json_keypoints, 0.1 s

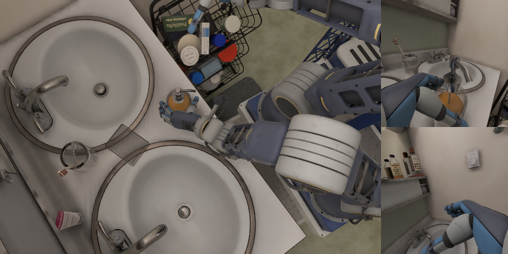R 411 -389 394, 90 9 -42, 17 -97 16, 81, tips 13 -10 103, 18 89 104, 3 90 105, -11 90 102. L 463 -301 99, -25 -75 -61, -95 32 0, 81, tips 13 10 103, 18 -89 104, 3 -89 105, -11 -90 102. Camera 579 -43 964, -12 -20 -97, -87 49 1
{"right": {"points": [303.1, -399.7, 444.8, 402.6, -340.1, 385.8, 419.9, -437.9, 402.0], "thumb": [12.5, -10.3, 103.3], "index": [17.8, 89.0, 104.3], "middle": [3.3, 89.6, 105.3], "ring": [-10.6, 89.9, 102.2]}, "left": {"points": [493.7, -210.9, 172.3, 415.5, -284.4, 98.7, 510.8, -316.8, 98.7], "thumb": [12.6, 10.3, 103.3], "index": [17.8, -89.0, 104.3], "middle": [3.3, -89.5, 105.3], "ring": [-10.6, -90.1, 102.1]}}

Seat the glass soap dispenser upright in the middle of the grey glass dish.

{"right": {"points": [303.0, -399.8, 445.0, 402.6, -340.2, 386.1, 419.8, -438.0, 402.2]}, "left": {"points": [492.5, -214.1, 169.6, 414.4, -287.6, 96.0, 509.7, -320.0, 96.1]}}
